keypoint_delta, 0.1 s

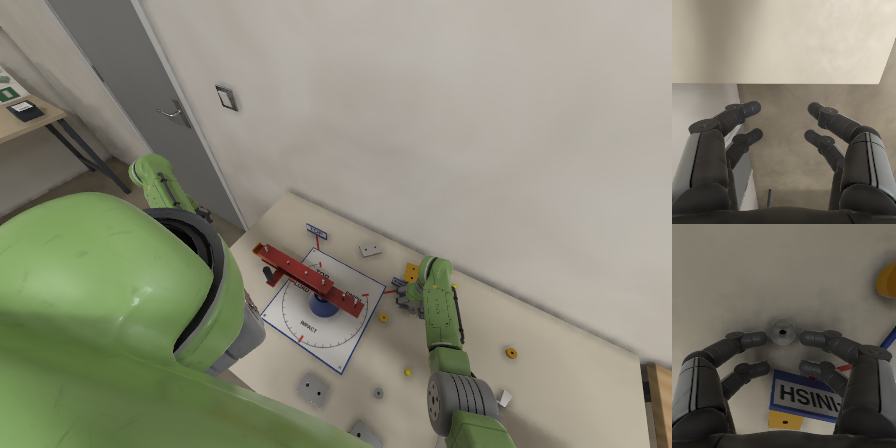R 272 862 301, 0 100 -1, -98 0 20, 30, tips 18 -23 131, 18 23 131, -18 24 130, -18 -23 130. L -475 675 492, 0 100 0, -54 0 -84, 51, tips 19 34 146, 18 -34 147, -18 -34 147, -18 34 146. Base. Camera 868, 0 79 61, 100 0 0

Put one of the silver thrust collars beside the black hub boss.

R500504499500500500500500500t500500500i500500500m500499500r500499500 L500500500498499495502499503t500500500i500499500m500500500r500500500 B500500500
